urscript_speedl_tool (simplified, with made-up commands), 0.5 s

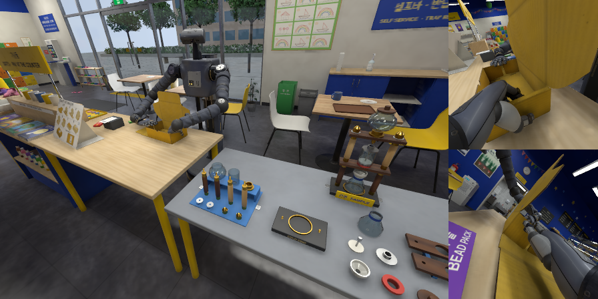R -590 620 1358, 53 75 -39, 61 -66 -44, 30, tips 56 104 74, 27 143 97, 4 153 102, -18 145 98, -39 123 85. L -343 580 1210, 16 86 49, 79 19 -59, 17, tips 21 -29 124, 22 -60 125, 5 -61 124, -12 -60 122, -27 -60 109. Base. Camera 1394, -2 51 86, 100 4 0

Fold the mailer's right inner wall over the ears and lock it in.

right: speedl(in_tool([0.000, 0.000, 0.000, 0.00, 0.00, 0.00]), a=5)
right: rq_move(182)
right: set_thumb([0.000, 0.000, 0.000])
right: set_index([0.000, 0.000, 0.000])
right: set_middle([0.000, 0.000, 0.000])
right: set_ring([0.000, 0.000, 0.000])
right: set_little([0.000, 0.000, 0.000])
left: speedl(in_tool([-0.003, 0.002, 0.007, 0.01, 0.00, 0.00]), a=5)
left: rq_move(250)
left: set_thumb([0.001, 0.003, 0.001])
left: set_index([0.000, -0.002, 0.000])
left: set_middle([0.000, 0.000, 0.000])
left: set_ring([0.000, 0.003, -0.001])
left: set_little([0.000, 0.000, 0.000])
set_base([0.000, 0.000, 0.000])
